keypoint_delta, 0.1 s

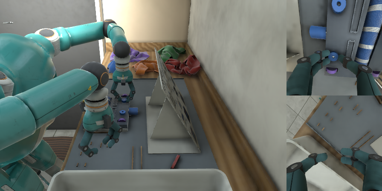R -123 473 524, 0 100 0, 67 0 74, 29, tips 0 -24 130, 12 22 130, -12 22 131. L -93 544 950, -1 100 -1, -100 -1 -6, 19, tips 0 18 144, 12 -19 146, -12 -18 146. Base. Camera 606, 0 49 87, 100 0 0

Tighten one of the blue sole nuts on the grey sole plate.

R500500500497501496503501503t500500500i500500500m500501500 L500499500495500500504500500t500502500i500499500m500497500 B500500500
